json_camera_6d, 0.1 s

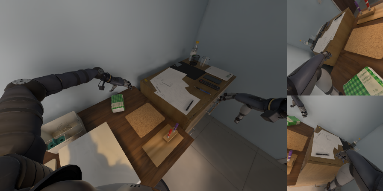R 410 69 465, -4 56 83, -23 -81 54, 96, tips 15 -12 123, 21 106 124, 4 106 125, -13 107 122, -28 104 102. L -177 -41 760, 0 52 85, -99 15 -9, 96, tips 15 33 110, 21 -126 111, 4 -125 113, -12 -124 110, -30 -120 89. Base. Head 12 46. Camera 685, 0 -70 -72
{"right": {"position": [0.410, 0.069, 0.465], "rotation": [-0.973, 0.165, -0.160, -0.226, -0.811, 0.539], "gripper": 0.096, "thumb": [0.015, -0.012, 0.123], "index": [0.021, 0.106, 0.124], "middle": [0.004, 0.106, 0.125], "ring": [-0.013, 0.107, 0.122], "little": [-0.028, 0.104, 0.102]}, "left": {"position": [-0.177, -0.041, 0.760], "rotation": [0.171, 0.842, -0.511, -0.985, 0.146, -0.088], "gripper": 0.096, "thumb": [0.015, 0.033, 0.110], "index": [0.021, -0.126, 0.111], "middle": [0.004, -0.125, 0.113], "ring": [-0.012, -0.124, 0.110], "little": [-0.030, -0.120, 0.089]}, "base": [0.000, 0.000, 0.000], "head": [0.201, 0.801]}

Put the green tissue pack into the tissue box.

{"right": {"position": [0.409, 0.068, 0.465], "rotation": [-0.973, 0.165, -0.160, -0.226, -0.811, 0.539], "gripper": 0.096, "thumb": [0.015, -0.012, 0.123], "index": [0.021, 0.106, 0.124], "middle": [0.004, 0.106, 0.125], "ring": [-0.013, 0.107, 0.122], "little": [-0.028, 0.104, 0.102]}, "left": {"position": [-0.212, -0.027, 0.762], "rotation": [0.215, 0.749, -0.627, -0.977, 0.163, -0.139], "gripper": 0.096, "thumb": [0.015, 0.022, 0.117], "index": [0.021, -0.117, 0.118], "middle": [0.004, -0.117, 0.120], "ring": [-0.012, -0.117, 0.116], "little": [-0.029, -0.113, 0.096]}, "base": [0.000, 0.000, 0.000], "head": [0.203, 0.801]}
